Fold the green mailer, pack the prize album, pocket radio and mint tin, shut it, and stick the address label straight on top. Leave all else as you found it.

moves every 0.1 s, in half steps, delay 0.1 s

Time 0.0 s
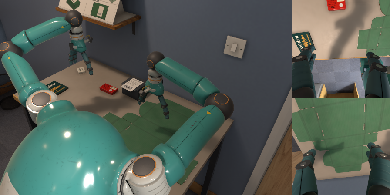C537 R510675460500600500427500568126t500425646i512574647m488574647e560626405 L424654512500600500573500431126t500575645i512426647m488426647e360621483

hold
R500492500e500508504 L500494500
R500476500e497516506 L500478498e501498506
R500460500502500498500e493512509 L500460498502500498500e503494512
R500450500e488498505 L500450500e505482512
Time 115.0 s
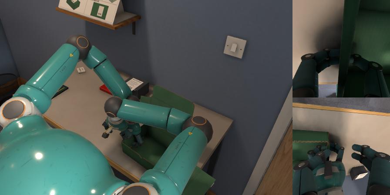C537 R472694440498593536414480547051t500465642i512534641m488533640e541635386 L487715446500600500577500436004t500512629i512491630m488491630e438603461

hold
Ri500501499
Rt500501499i500500499m500500499
Rt500502499i500499499m500499499
Rt500503499i500498499m500498499
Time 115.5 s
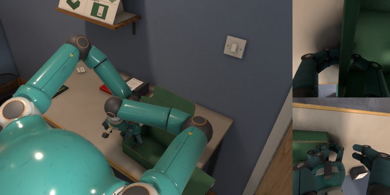C537 R472694440498593537414480547055t500463641i512535641m488535640e541635386 L487715446500600500577500436004t500512629i512491630m488491630e438603461

Rt500504499i500498499m500498499
Rt500502499m500499499
Rt500500499i500501499m500501499
Ri500501499
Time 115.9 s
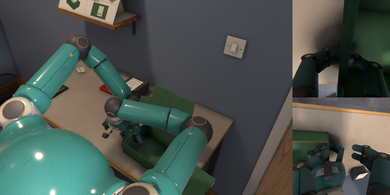C537 R472694440498593536414480547051t500465640i512534639m488533639e541635386 L486715445500600500577500436004t500512629i512491630m488491630e438603461

Rm500501499
Rt500502499i500500499m500500499
Rm500499499
Rt500502499i500499499m500499499
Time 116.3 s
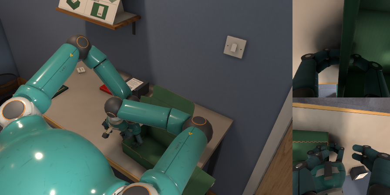C537 R472694440498593537414480547054t500463639i512534638m488534638e541635386 L487715445500600500577500436004t500512629i512491630m488491630e438602461

Rt500502498m500499498
R498500500t500503498i500499499
R498494498t500503498i500499499
R498490498t500503498i500499498m500500499
R500494498502500502500t500502498m500499499 L500500500
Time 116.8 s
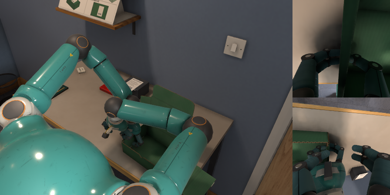C537 R472694439498593537414480546050t500465637i512533637m488532636e541635386 L487715445500600500577500436004t500512629i512491630m488491630e438602461

R502500500504500504500t500502498i500499498m500499498
R504504500504500504500t500501496i500497495m500496496
R504504500504498504500t500508494i500492495m500492496
R504504500504498504500t500508496i500492497m500492498
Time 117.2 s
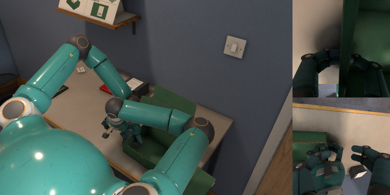C537 R472694439496592539414477546045t500468634i512531634m488530633e542635385 L487715445500600500577500436004t500512629i512491630m488491630e438602461

R504504500504500504500t500507498i500494499m500494499
R504504500504500504500t500506499i500495499m500495499
R504502500504498504500t500507497i500496498m500496498
R504502500504498504500t500500499i500498500m500498500
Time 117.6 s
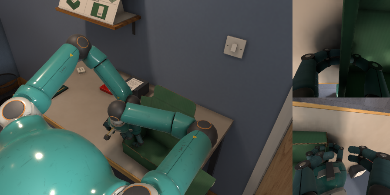C537 R473694439493591542415473544029t500476630i512522631m488522631e544637383 L487715445500600500577500436004t500512629i512491630m488491630e438602461

R502504500506500503500t500499499i500497499m500497499
R502504500504500504500t500505498i500493498m500493498
R504504500504500504500t500500501i500499500m500499500
R504502500504498504500t500500501i500502501m500502501
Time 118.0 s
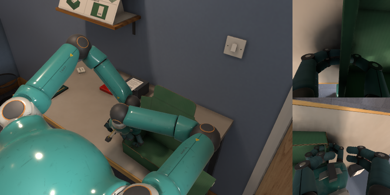C537 R473695439490589545415469543021t500479628i512518629m488518629e547639381 L487715445500600500577500436004t500512629i512491630m488491630e438602461

R504504498504498504500t500498502
Ri500502501
hold
hold
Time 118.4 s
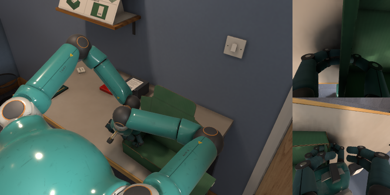C537 R474696439488587547415466541023t500479629i512519630m488519630e549640380 L487715445500600500577500436004t500512629i512491630m488491630e438602461

R500506502
R502512502
R502514502
R502514502
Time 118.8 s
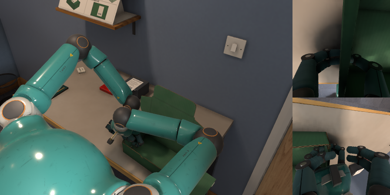C537 R474697439488587547415466541023t500480629i512520630m488519630e549641379 L487715445500600500577500436004t500512629i512491630m488491630e438602461

R502514502
R502516502t500498502
R502518502t500496503
R502522502t500495504
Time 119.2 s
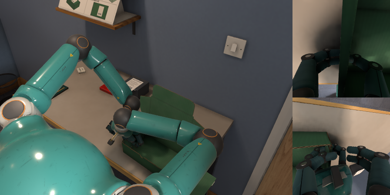C537 R475698439488587547415467541019t500483626i512520630m488519630e549642379 L487715446500600500577500436004t500512629i512491630m488491630e438603461

R502524502t500493505
R504526502t500492507
Rt500490508
Rt500489509
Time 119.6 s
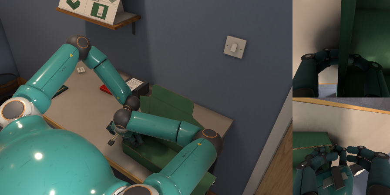C537 R475699440489587547415467541018t500485624i512520630m488519630e549642379 L487715446500600500577500436004t500512629i512491630m488491630e438603461

Rt500487510
Rt500486511
Rt500484511 Lt500489494i500510494m500512492
R502526504t500483511 Lt500493496i500508495m500510493
